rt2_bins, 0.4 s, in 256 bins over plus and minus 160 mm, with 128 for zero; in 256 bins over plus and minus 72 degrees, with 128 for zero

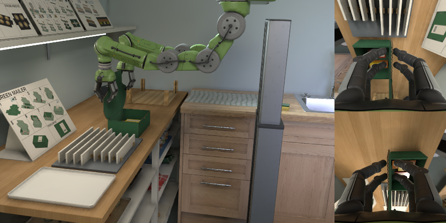R 651 -140 1075, 3 12 -99, -100 0 -3, 16, tips 18 -15 146, 18 16 146, -18 13 147, -18 -13 147. L 651 141 1075, 3 -12 -99, 100 0 3, 11, tips 18 12 147, 18 -15 146, -18 -16 146, -18 16 146. Base. Camera 47 1719 1477, 18 -95 -27, -98 -20 2

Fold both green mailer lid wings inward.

0 129 129 128 128 128 128 247 128 132 128 128 124 129 128 124 128 128 133 128 128 128 128 128 128 128 255 128 124 128 128 133 128 128 132 128 128 124 128 128 128 128
